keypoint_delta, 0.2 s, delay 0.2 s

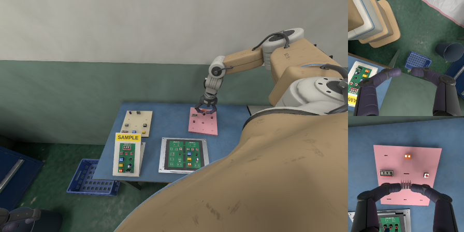R 187 596 474, 0 100 0, 99 0 -15, 16, tips 0 -17 129, 0 16 130. L -416 459 -27, 0 100 0, -93 0 -38, 19, tips 0 18 130, 0 -17 130. Base. Head -40 53. Camera 659, 0 80 60, 100 0 0

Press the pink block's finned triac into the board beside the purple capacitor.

R476496399514500494485500501t500516491i500476484 L500500500496500498504500501t500500500i500500500 B500500500 E500500
